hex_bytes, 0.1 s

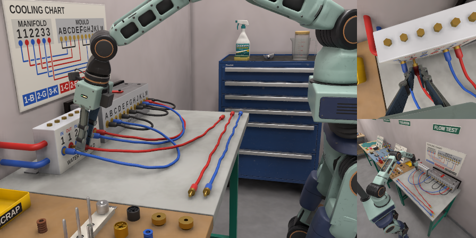R -275 322 914, -30 95 10, 29 -1 96, 16. Base. Camera 398, -1 28 96, 100 3 0

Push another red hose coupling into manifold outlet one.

826800809800800800EFA800800800
